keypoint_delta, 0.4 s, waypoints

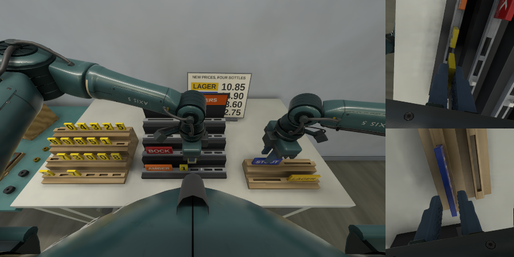R 260 420 251, -2 100 0, 1 0 -100, 22. L -3 403 238, -1 100 0, 0 0 100, 7. Base. Head 0 48. Camera 530, 0 74 67, 100 0 0

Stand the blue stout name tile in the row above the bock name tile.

R500501500500500499500500499 L508553501502500493502500506
